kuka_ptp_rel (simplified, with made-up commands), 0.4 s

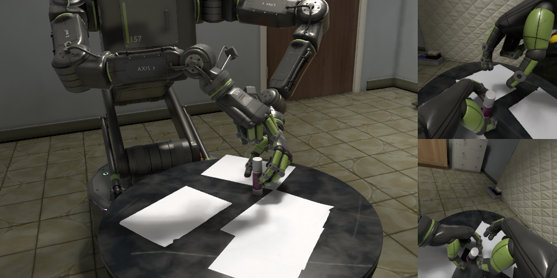R joints 69 4 -73 67 63 -57 27, 543 137 541, -18 19 -97, 79 62 -2, 45, tips 15 16 125, 24 77 126, 7 77 125, -10 40 66, -21 40 59. L joints 82 46 -129 101 158 31 -5, 525 143 447, 22 -67 -71, -96 -28 -3, 40, tips 14 -19 124, 24 -74 126, 7 -75 126, -10 -40 62, -22 -40 57. Torso joints 62. Camera 1306 -210 869, -89 28 -35, 31 95 -5

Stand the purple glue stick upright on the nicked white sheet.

L: PTP_REL {A1 -13.99, A2 4.84, A3 14.90, A4 -4.86, A5 -20.70, A6 -6.82, A7 15.29}
L: GRIP(38.6)
L: SET_ring({ring_x 0.0, ring_y 0.1, ring_z 2.7})
L: SET_little({little_x -0.5, little_y -0.1, little_z 1.3})
